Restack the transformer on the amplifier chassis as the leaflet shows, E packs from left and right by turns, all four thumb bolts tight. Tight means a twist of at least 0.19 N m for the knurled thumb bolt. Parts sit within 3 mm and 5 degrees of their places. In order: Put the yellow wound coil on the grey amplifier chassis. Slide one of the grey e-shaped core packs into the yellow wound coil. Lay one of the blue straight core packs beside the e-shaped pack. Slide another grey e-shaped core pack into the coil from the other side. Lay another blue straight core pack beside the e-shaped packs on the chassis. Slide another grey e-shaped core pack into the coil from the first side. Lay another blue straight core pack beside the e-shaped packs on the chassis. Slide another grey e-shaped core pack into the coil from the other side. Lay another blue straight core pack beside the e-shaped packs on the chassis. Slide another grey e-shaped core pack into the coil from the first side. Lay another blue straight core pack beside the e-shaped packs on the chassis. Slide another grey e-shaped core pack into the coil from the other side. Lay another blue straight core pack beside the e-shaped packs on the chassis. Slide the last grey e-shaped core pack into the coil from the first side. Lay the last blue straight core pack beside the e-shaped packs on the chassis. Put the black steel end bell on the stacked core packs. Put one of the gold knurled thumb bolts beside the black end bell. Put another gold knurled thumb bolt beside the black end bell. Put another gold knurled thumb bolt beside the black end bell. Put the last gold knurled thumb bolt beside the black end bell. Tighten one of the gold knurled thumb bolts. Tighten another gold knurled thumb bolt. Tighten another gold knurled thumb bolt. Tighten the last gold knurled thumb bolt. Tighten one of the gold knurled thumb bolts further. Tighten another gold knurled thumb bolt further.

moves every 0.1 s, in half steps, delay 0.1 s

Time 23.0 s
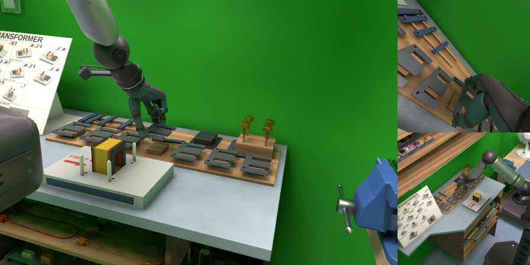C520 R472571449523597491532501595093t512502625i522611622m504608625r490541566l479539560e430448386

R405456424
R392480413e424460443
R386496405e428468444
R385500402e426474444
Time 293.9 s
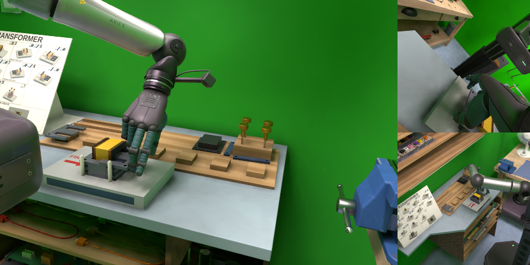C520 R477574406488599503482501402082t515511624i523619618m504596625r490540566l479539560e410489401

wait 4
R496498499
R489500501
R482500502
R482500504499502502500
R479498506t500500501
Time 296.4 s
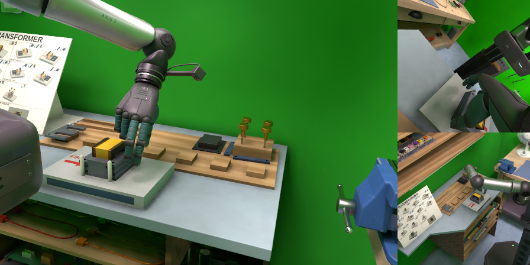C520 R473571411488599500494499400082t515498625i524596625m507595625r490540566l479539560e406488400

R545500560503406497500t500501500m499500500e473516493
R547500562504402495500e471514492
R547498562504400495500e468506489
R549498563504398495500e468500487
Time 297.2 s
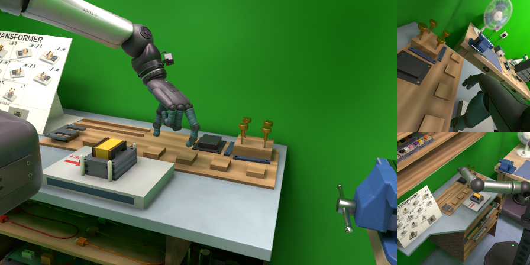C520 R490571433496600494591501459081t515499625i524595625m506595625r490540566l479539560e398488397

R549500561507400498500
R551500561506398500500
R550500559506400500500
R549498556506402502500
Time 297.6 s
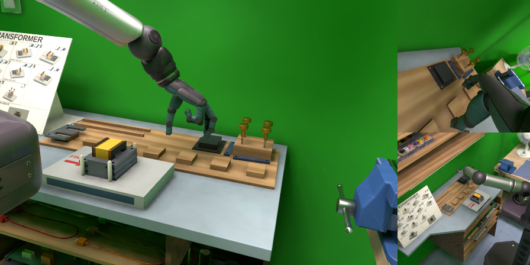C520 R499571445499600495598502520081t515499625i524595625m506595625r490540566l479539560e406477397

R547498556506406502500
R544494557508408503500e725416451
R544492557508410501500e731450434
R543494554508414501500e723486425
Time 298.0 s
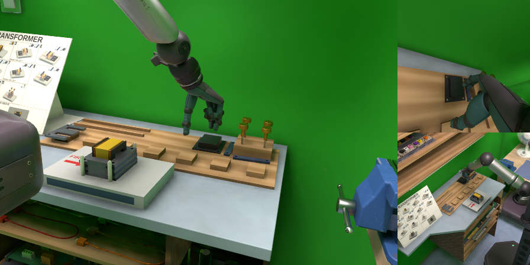C520 R507572455500600496570503571081t515499625i524595625m506595625r490540566l479539560e439459393

R542500552508420503500e704524425
R535512539508436503500e661546442
R525526525508460503500
R511530510
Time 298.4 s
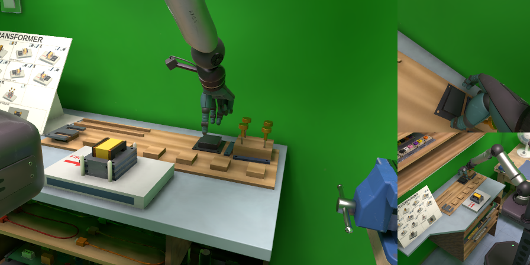C520 R513573464501600499532501595081t515499625i524595625m506595625r490540566l479539560e473460381

R501520503502494501500
R498506499502498501500
hold
hold
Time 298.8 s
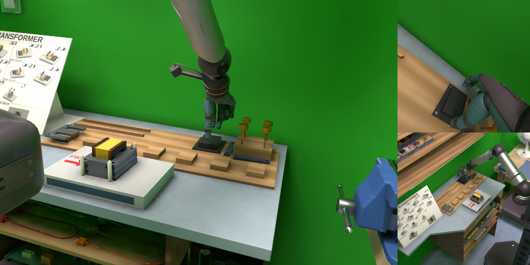C520 R514577465500600500527500596081t515499625i524595625m506595625r490540566l479539560e480465380

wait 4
R499498497
hold
hold
R496516499498500499500
R494534498
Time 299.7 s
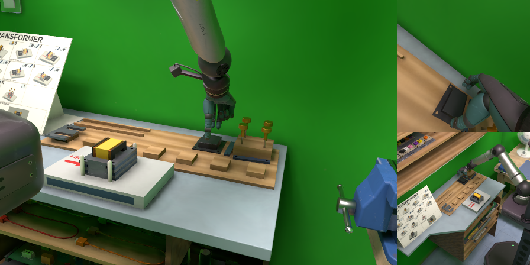C520 R514577465500600501527499596081t515499625i523595625m506595625r490540566l479539560e481465379

R494544498
R497538497
R501522498
hold
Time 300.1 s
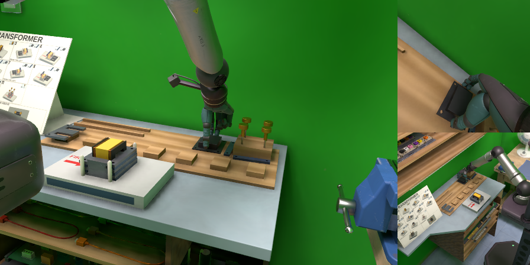C520 R513584465500600500527500596081t515499625i523595625m506595625r490540566l479539560e482469381

hold
R499498497
hold
Rt500505500i500493500m500494500
Rt500511500i500487500m500488500
Rt500511500i500488500m500488500
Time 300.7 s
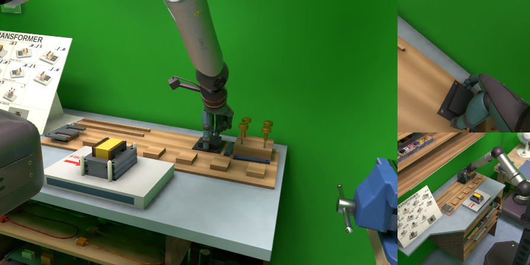C520 R513585465500600500527500596075t515502625i523591625m506592625r490540566l479539560e482470381

Rt500509500i500499500m500495500
Rt500502500i500499500m500499500
Rt500510500i500495500m500496499r500500498l500500498
Rt501518499i499489500m500491499r500500497
Rt501520498i499489499m500490498l501500497
Rt501521498i499488499m500489498r500500497
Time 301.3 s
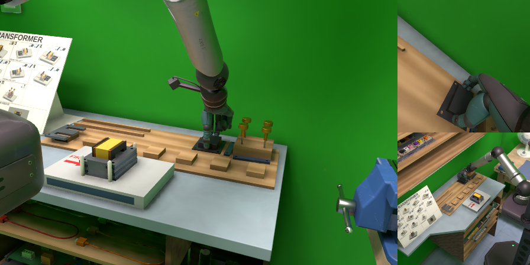C520 R513585465500600500527500596064t515507625i524585625m506586625r490540564l478539558e482470381

Rr500500497l501501498
Rl501500498
Rr500500497l500500498
hold
Rr500501497l500500498
R499496497
R496484499r500501498l500501498
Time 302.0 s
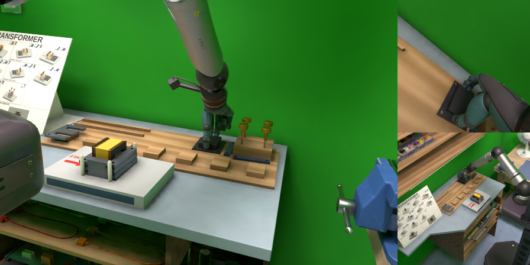C520 R513585465500600500527500596063t515507624i524585625m506585625r490540559l479540554e482470381

R487472502
R461470508
R434476514r499501499l500501499
R416488518
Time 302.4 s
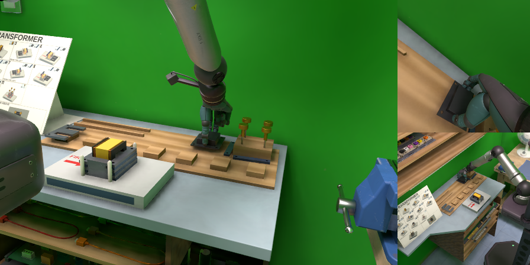C520 R511581465500600500527500596063t515507624i524585625m506585625r491541557l479541552e480467381

R414496517
R435512512
R462520506
R485518499
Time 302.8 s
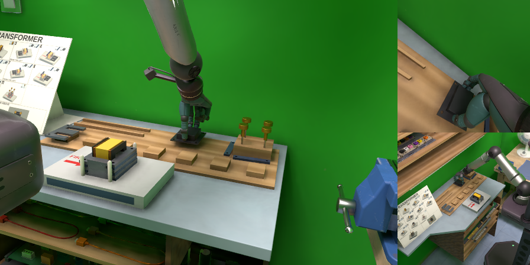C520 R497581469500600500527500596063t515507624i524585625m506585625r490542556l478541552e471464385

R496508499
hold
hold
hold
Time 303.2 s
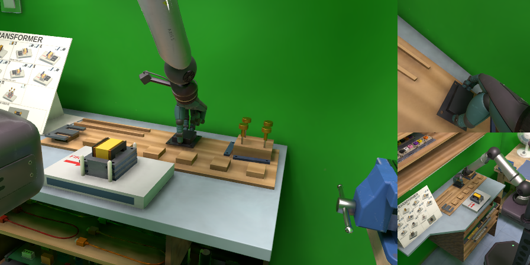C520 R495583469500600500527500596063t515507624i524585625m506585625r490542556l478541551e470465386

hold
R501502498
R501504498
R501506498
hold
R499502496
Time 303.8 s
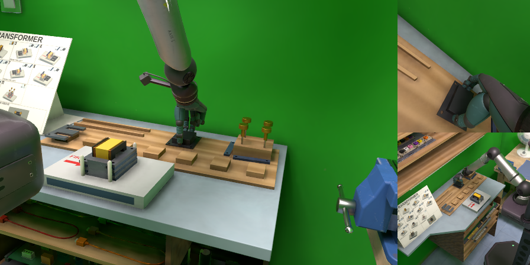C520 R495584469500600500527500596063t515507624i524585625m506585625r490542556l478541551e471466387

hold
hold
R501500498
hold
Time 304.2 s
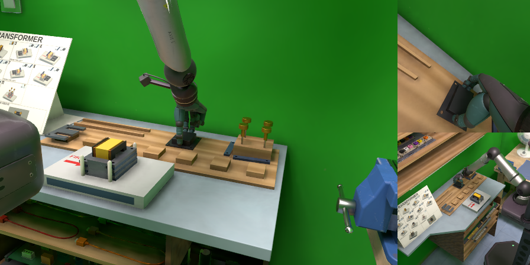C520 R495585469500600500527500596063t515507624i524585625m506585625r490542556l478541551e471466386

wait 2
Rt500511500i500494500m500495500
Rt501500500i500500501m500499500
Rt500498500i500502500m500502500
Rt500496500i500504500m500504500
Rt500492500i500510499m500510500r500499502l500499501
Rt500492500i500509500m500511500r500500504l500499504
Rt500496500m500511500r500499503l500499503
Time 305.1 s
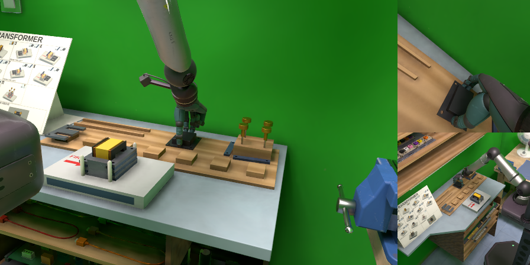C520 R495585469500600500527500596073t515502624i524590625m506589625r490542557l478541552e471467387

Ri500501500r500499506l501498503
Rm500499500l501498503
Rr500500504l501499503
Rt500501500r500500502
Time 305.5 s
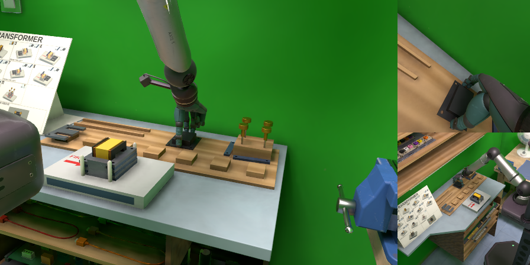C520 R495585469500600500527500596085t515497624i524595625m506599625r490540563l478539556e471467387

Rm500498500r500500502l500500502
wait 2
R501478498
R501456498
R499428497
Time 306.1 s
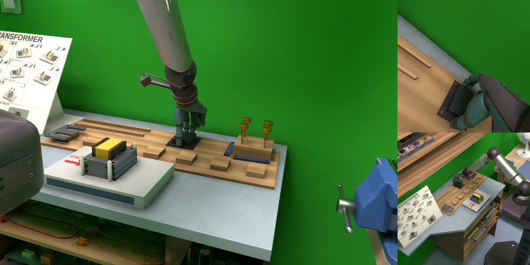C520 R495584469500600500527500596082t515498624i524595625m506595625r490540566l478539559e471466386

R499414497
R499416497
R499432497
R501458498
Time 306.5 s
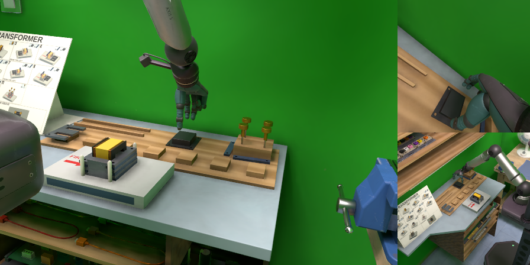C520 R495571469500600500527500596082t515498624i524595625m506595625r490540566l478539559e466457384

hold
hold
hold
hold
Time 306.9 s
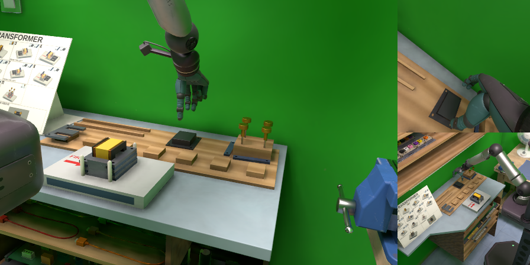C520 R495566469500600500527500596082t515498624i524595625m506595625r490540566l478539559e464454382

hold
Rt500499500i499502500m500494499
Rt499495500i496505500m499473492
Rt500492499i494508499m499454471
Rt500491499i493508499m500457455
Rm501476459
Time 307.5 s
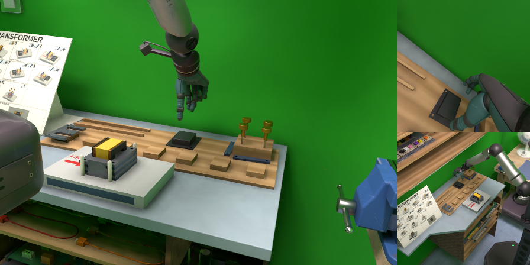C520 R495566469500600500527500596075t515494624i520601625m505567616r490540566l478539559e464454382

hold
hold
hold
hold
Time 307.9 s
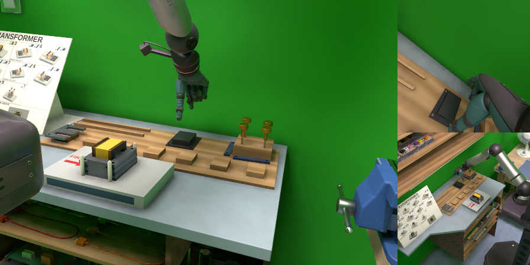C520 R495566469500600500527500596072t515488623i516606624m506543575r490540566l478539559e464454382

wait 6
R511482493497500495500
R529466489496502488500
R562468479492502472500
R595486469489502458500
R620514462486504447500
